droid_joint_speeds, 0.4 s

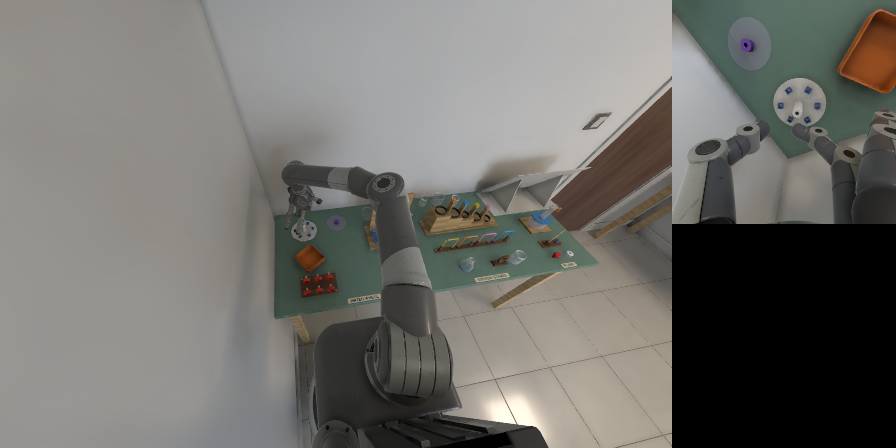R joints 15 83 68 69 117 -80 112, 763 188 169, 18 -5 -98, -80 57 -18, 28, tips 0 -31 175, 30 119 162, 0 21 175, -30 122 160. Torso joints 915. Base. Camera 15 146 998, 61 -9 -79, -14 -99 0

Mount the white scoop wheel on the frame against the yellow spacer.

[-0.35, 0.35, 0.01, -0.82, 0.42, -0.19, -0.05, 0.72, 0.000, 0.000, 0.000, 0.000, 0.002, 0.001, 0.000, 0.007, 0.005, 0.000, 0.000, 0.000, -0.001, 0.000, 0.000, 0.000]
